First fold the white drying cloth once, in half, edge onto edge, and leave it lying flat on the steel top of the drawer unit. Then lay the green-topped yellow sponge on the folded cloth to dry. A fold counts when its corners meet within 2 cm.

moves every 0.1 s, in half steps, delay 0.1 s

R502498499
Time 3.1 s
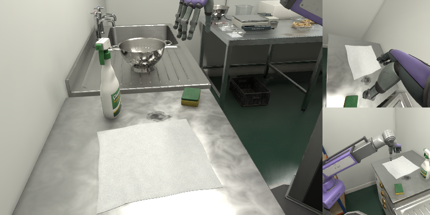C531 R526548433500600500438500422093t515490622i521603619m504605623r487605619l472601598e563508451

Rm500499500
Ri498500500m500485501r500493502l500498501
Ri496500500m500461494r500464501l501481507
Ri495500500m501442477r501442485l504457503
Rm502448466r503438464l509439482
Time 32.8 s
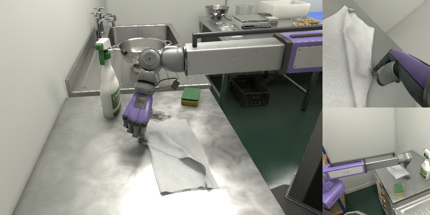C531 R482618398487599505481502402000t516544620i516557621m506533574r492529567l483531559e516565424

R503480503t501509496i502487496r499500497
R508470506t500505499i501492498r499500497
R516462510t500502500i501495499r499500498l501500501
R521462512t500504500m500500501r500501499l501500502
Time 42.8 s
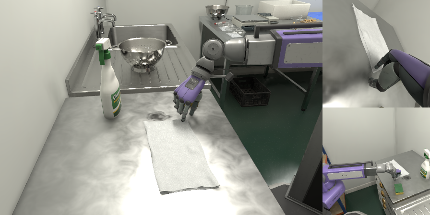C531 R520617427492599511434503425015t515523622i515571622m507537587r491532579l482532570e565564441

hold
hold
hold
R501476502500514500500t500494500i500507501
R501450504497530499500t500491500i500512501
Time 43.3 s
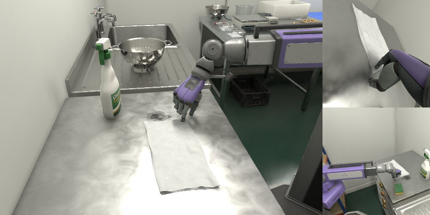C531 R520616427492599512432503427017t515523622i515572622m507537587r491532579l482532570e565563440

R502434506495540497500t500488500i500514500
R503432508495542497500t500488500i500511499
R503438514496540499500t500488500i500509499
R505446522496540499500t500488500i500509498
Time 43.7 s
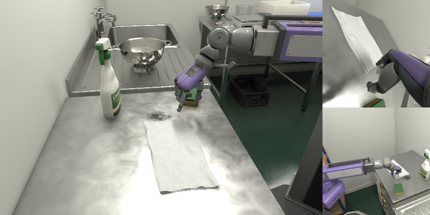C531 R521605428496599510417503445036t515510622i515586623m507537587r491532579l482532570e568556439

R506460532496540499500t500488500i500510498
R509470539496542499500t500490500i500509498
R511482545496542499500
R512490549495540497500
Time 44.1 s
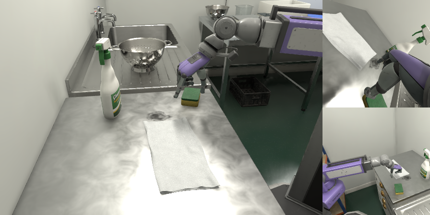C531 R522598434499600507405501469056t515497622i515598620m507537587r491532579l482532570e572549439

R514498554495540497500
R514502561495540497500
R515506565496542499500
R515506565497540499500
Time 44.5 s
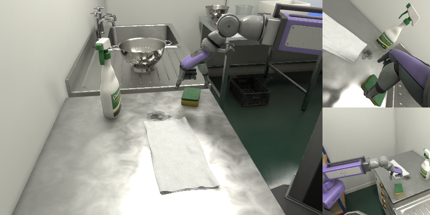C531 R525598447502600502400502500058t515495622i515599620m507537587r491532579l482532570e576549444

R516506566497540499500
R514506563497538497500
R510506543497526499500
hold
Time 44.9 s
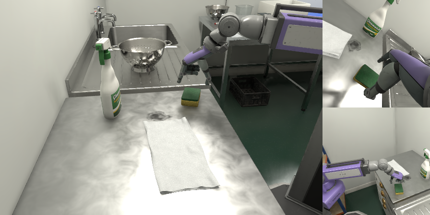C531 R527599458503600499403504523058t515495622i515599620m507537587r491532579l482532570e578550449

R503500501
hold
hold
hold
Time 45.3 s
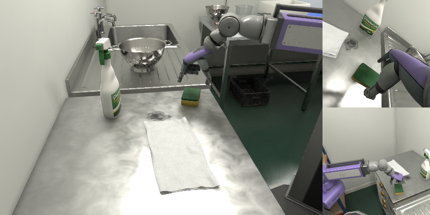C531 R528599458503600499403503524058t515495622i515599620m507537587r491532579l482532570e578550449

R500522500
R499544503
R497562505
R497562505t500501500i500498501
R499556503t500505500i500496501
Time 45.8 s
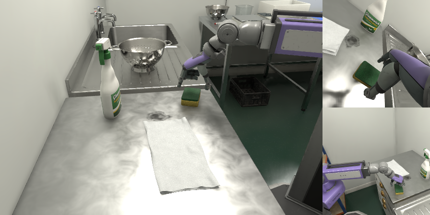C531 R527608459503600499403504524058t515495622i515599620m507537587r491532579l482532570e578558450

R501546502i500495501
R500528500t500504500i500496501
Rt500503500
hold
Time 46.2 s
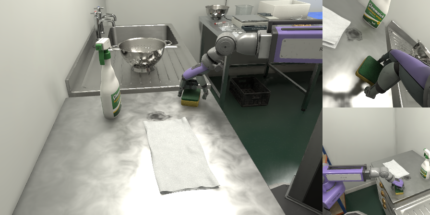C531 R527616459503600499403503524051t515500622i515594621m507537587r491532579l482532570e577563450

Rt500503500
Rt500508500i500494501m500499497r500499497l500500499
Rt500502500i500498501m500499500r500499499l500500501
Rt500504500i500496501
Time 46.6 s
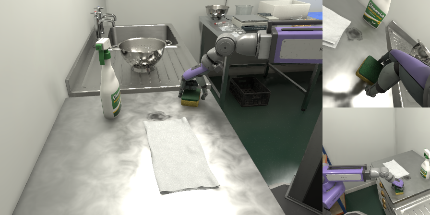C531 R527616459503600499403503524044t515505622i515591622m507536586r491532578l482532570e577563450

Rt500505500i500495501
Rt500508500i500496501l500501501
Rt500505500i500495501
Rt500501500i500494501
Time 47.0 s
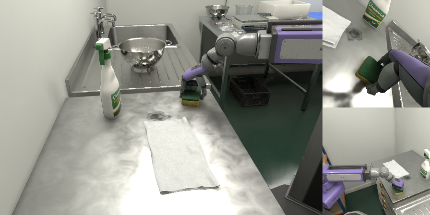C531 R527616459503600499403503524037t515509622i515587623m507536587r491531578l482532570e577563450

hold
Rt500501500
Rt500503500
Rt500504500
Rt500505500
Rt500502500i500499500
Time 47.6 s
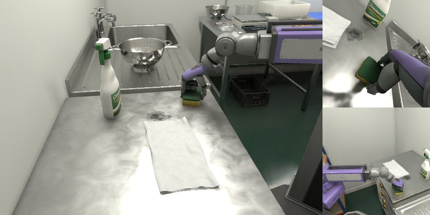C531 R527616459503600499403503524035t515509622i515583623m507536587r491531578l482532571e577563450

Rt500507499i500495500m500500498r500500498l501500499
Rt501512499i501490500m500498496r500499496l501499496
R500496500t501513498i501488500m500498496l502499496
R500488500t501513499i501488500m500498496r500499496l502499496
R502474499m500498496r500499496l502500496
R502454499t500509499m500498496r500499496l501499496
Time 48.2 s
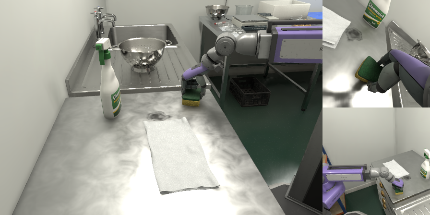C531 R527615459503600499403503524025t515516622i516577623m507534582r492530575l483531566e577561450

R500440500m500499496r500499496l501499496
R500454500t501512498i500489499m500499496r500499496l501499496
Rt501510499i500491499m500499496r500499496
Rt501508499i500493499m500500497r500499496l500501499
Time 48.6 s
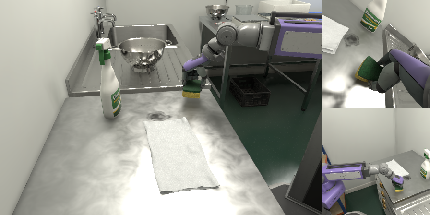C531 R527606460503600499403503524020t515518622i516575623m507532577r492529570l484530560e577555450

Rt500506499m500501499r500500498l500501501
Rt500505500i500496500m500502502r500501500l500501504
R499498498t500504500i500496500m500502504r500501502l500501505
R496486480500498500500i500496500m500501505r500501503l500501506
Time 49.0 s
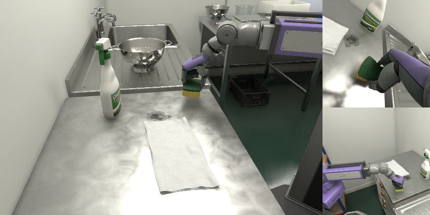C531 R527606460503600499403503524021t515518622i515576623m507533576r492529569l483531560e577555450

R491472459500496500500t500505499m500501505r500501503
R483466430500490500500t500505499m500501504r499501503l500500504
R477472406500486500500i500495500m500501503l500500503
R472482391500482500500m499501502r500500501l500500503
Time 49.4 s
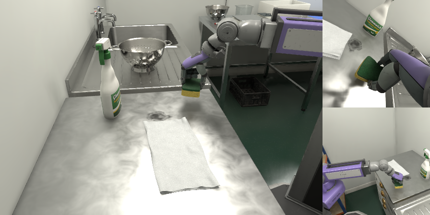C531 R525601451504600500402504520025t515516622i515577623m507534582r492530574l483531566e575551442

R472492383498480501500i500495500m499501502r500500501
R472500383498480501500l500501502
R471502381498480501500
R471504381500480500500m500500501
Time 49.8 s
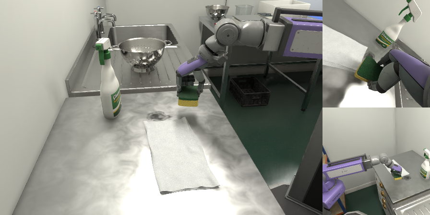C531 R519600429503600500400503507026t515516622i515578623m506535584r491531576l482532568e570550427

R471504379498478501500
R471504381498478501500t501507499i501493499
R469502382498480501500t501508499i501491500m500500499r500500498l501500500
R471510387498480501500i501492500m500499497r500499497l501500499
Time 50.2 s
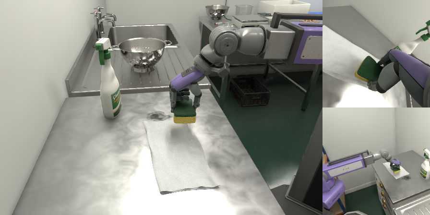C531 R513601405503600501400504493025t515516622i515577623m506535585r491531576l482532568e563551411

R474520397498480501500t500507499i500494500
R482540426498486501500t500506499
R490556457
R497560484m500501501r500500499l500500501
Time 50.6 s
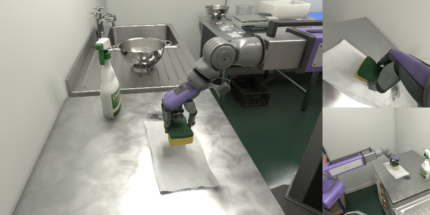C531 R509606388503600501402504483024t515516622i515576623m506534582r492530575l483532567e558556400

R501552496i500496500
R501530502m500501502r500501500l500500502
R501512502
Rr500500501
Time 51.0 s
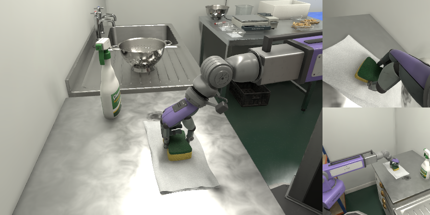C531 R508615386503600501402503483025t515516622i515576623m506535583r492530575l482531567e558562400

Rm500500501
hold
Rl500501501
hold
hold
R501498502m500500501
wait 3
Rt500505500i500497500
Rt500498501i500504500m500501501r500500501l501500501
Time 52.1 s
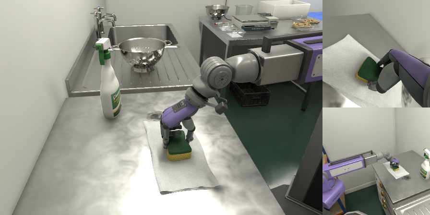C531 R508615387503600501402503483025t515516622i515576623m506535585r492531576l482532569e558562400

Rt500490500i500513499r500501501
Rt501487499i501516498m500501501l500500502
Rt501489499i501514498
Rt500493499
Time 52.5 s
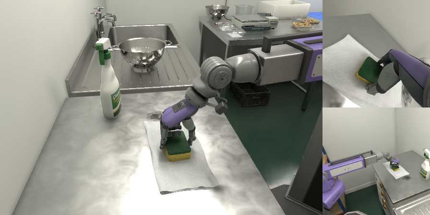C531 R508615387503600501402503483043t515505622i515590622m506536586r492531578l482532570e558562400

Rt500498500i500503500
hold
R503482501t500497500i500502500
R504440501
R509402501
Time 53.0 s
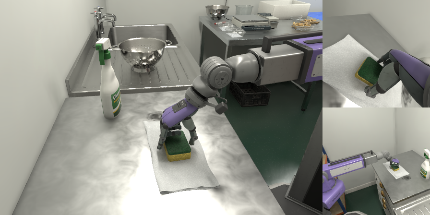C531 R508614387503600501402503483050t515500622i515595621m506536586r492532578l482532570e558562400

R518390504501498497500
R528398510
R538404513501500496500
R544412513
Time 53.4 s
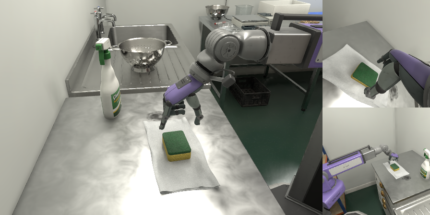C531 R512593388504600501402504482054t515498622i515597621m506536586r492532578l482532570e562542401

R546416512501500496500
R539428510501500496500
R523458507
R507484502
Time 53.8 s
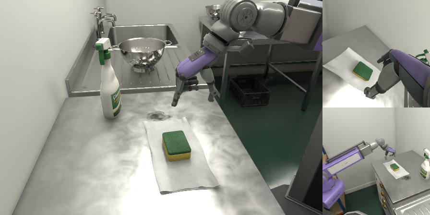C531 R520578390506600501402506482054t515498622i515597621m506536586r492532578l482532570e568531403

R500498500
hold
hold
hold
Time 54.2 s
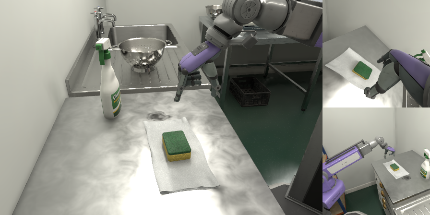C531 R520577390507600501402507482054t515498622i515597621m506536586r492532578l482532570e567531403

hold
hold
hold
hold
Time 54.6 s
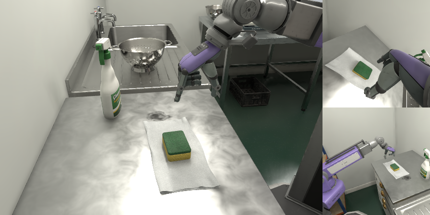C531 R520577390507600501402507482054t515498622i515597621m506536586r492532578l482532570e567531403

hold
hold
hold
hold
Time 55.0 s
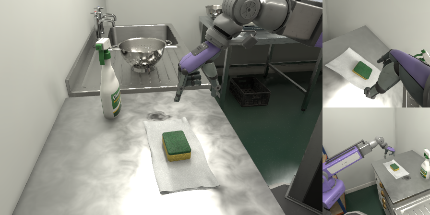C531 R520577390507600501402507482054t515498622i515597621m506536586r492532578l482532570e567531403

done
